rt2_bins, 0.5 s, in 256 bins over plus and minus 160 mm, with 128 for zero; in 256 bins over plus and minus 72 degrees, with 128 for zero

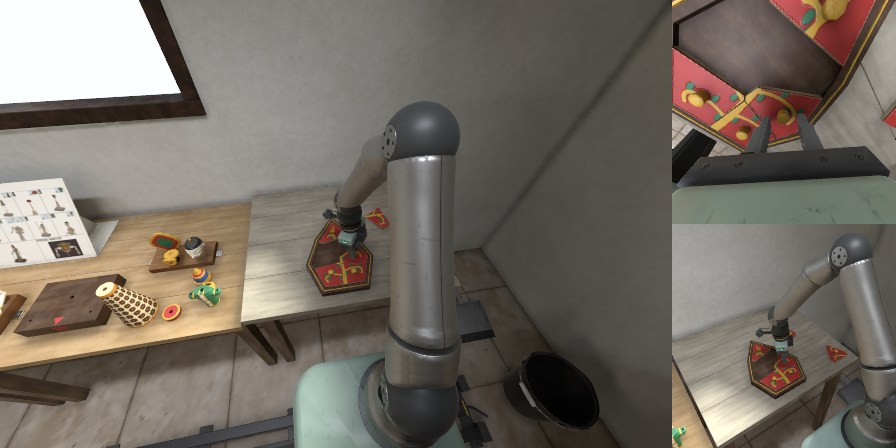R 472 -9 51, -10 -14 -98, 81 -59 0, 37. Camera 10 137 732, 65 -11 -75, -17 -99 0

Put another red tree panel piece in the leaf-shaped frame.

0 167 97 156 132 126 97 168
